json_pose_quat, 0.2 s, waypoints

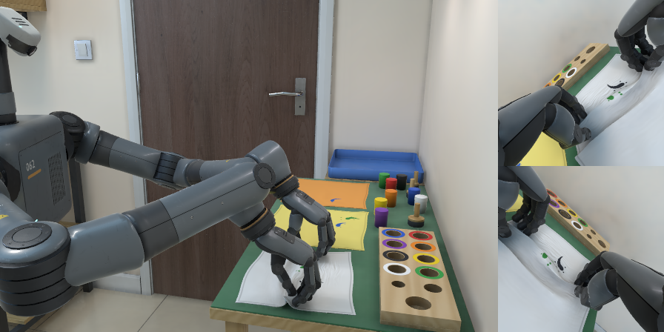R 632 -179 776, 1 -1 -100, 98 -18 2, 0, tips 18 45 120, 25 59 124, 6 60 124, -13 54 121. L 685 -16 777, 1 0 -100, -91 41 -1, 17, tips 17 -30 124, 25 -64 125, 6 -64 125, -14 -64 121. Base. Camera 539 -932 1220, 2 97 -26, 100 -2 -1
{"right": {"position": [0.632, -0.179, 0.776], "rotation": [0.007, 0.769, 0.639, 0.003], "gripper": 0.000, "thumb": [0.018, 0.045, 0.120], "index": [0.025, 0.059, 0.124], "middle": [0.006, 0.060, 0.124], "ring": [-0.013, 0.054, 0.121]}, "left": {"position": [0.685, -0.016, 0.777], "rotation": [0.003, -0.543, 0.840, -0.005], "gripper": 0.017, "thumb": [0.017, -0.030, 0.124], "index": [0.025, -0.064, 0.125], "middle": [0.006, -0.064, 0.125], "ring": [-0.014, -0.064, 0.121]}, "base": [0.000, 0.000, 0.000]}

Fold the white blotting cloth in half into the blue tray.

{"right": {"position": [0.632, -0.179, 0.775], "rotation": [0.006, 0.769, 0.639, 0.003], "gripper": 0.001, "thumb": [0.022, 0.074, 0.103], "index": [0.023, 0.037, 0.114], "middle": [0.006, 0.048, 0.119]}, "left": {"position": [0.685, -0.015, 0.783], "gripper": 0.023, "thumb": [0.016, -0.027, 0.124], "index": [0.025, -0.066, 0.125], "middle": [0.006, -0.066, 0.125], "ring": [-0.014, -0.066, 0.121]}}
